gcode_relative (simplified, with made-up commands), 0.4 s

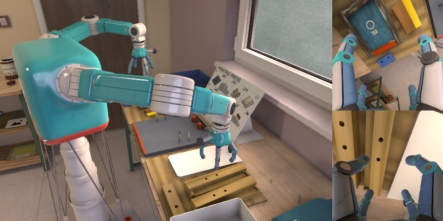R 401 -491 105, -1 1 -100, 71 71 0, 86, tips 0 -50 123, 49 0 123, 0 49 123, -50 0 123. L 470 210 236, 0 0 -100, 0 -100 0, 126, tips 0 73 123, 73 0 123, 0 -73 123, -73 0 123. Base. Camera -134 -1009 703, 46 75 -48, 84 -54 -3

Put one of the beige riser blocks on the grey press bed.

T1 G91 G1 X-39.1 Y-78.8 Z-23.4 A-0.1 B-0.4 C-6.8 S86.4
